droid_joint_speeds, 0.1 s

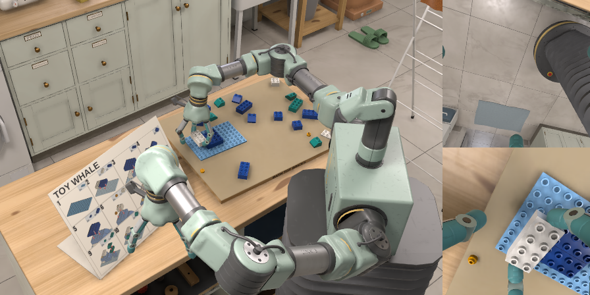R joints 92 61 -96 90 -116 93 -36, 529 -397 958, 11 9 -99, -79 -60 -14, 68, tips 0 -42 147, 37 21 147, -37 21 147. L joints 123 36 -102 86 -107 124 -84, 508 220 1199, 0 0 -100, 0 -100 0, 142, tips 0 82 147, 71 -41 147, -71 -41 147. Torso joints 388. Base. Camera 300 1015 2253, 7 -73 -68, -99 -10 1

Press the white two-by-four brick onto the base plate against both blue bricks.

[-0.12, -0.01, -0.03, 0.05, -0.09, -0.13, 0.12, 0.62, 0.000, 0.000, 0.000, 0.000, 0.000, 0.000, 0.000, 0.000, 0.000, 0.00, 0.00, 0.00, 0.00, 0.00, 0.00, 0.00, 0.00, 0.000, 0.000, 0.000, 0.000, 0.000, 0.000, 0.000, 0.000, 0.000, 0.000, 0.000, 0.000, 0.00]
